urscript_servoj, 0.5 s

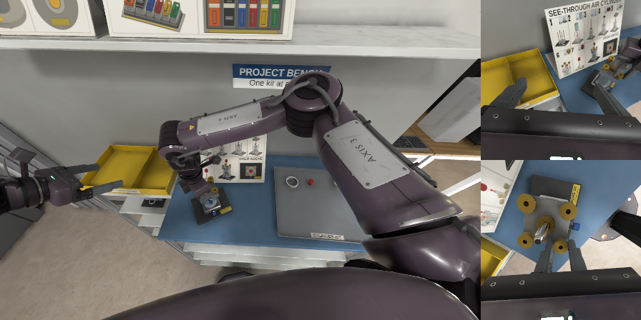R joints 101 -3 -110 84 -71 13 59, 436 79 174, 0 0 -100, -88 -48 0, 23. L joints 88 105 -92 121 -34 19 -107, 477 332 309, 61 -54 -57, -67 -75 0, 110. Torso joints 847. Base. Camera 131 -10 704, 64 -13 -76, -19 -98 0
servoj([1.7555, -0.0554, -1.9197, 1.4672, -1.2313, 0.2188, 1.0313]) # right
rq_move(202) # right
servoj([1.5317, 1.8341, -1.6107, 2.1175, -0.5969, 0.3391, -1.8686]) # left
rq_move(0) # left
set_torso([0.847])
set_base([0.000, 0.000, 0.0000])

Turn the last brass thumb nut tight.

servoj([1.7517, -0.0582, -1.9166, 1.4588, -1.2396, 0.2158, 2.1313]) # right
rq_move(255) # right
servoj([1.5312, 1.8335, -1.6117, 2.1161, -0.5959, 0.3394, -1.8693]) # left
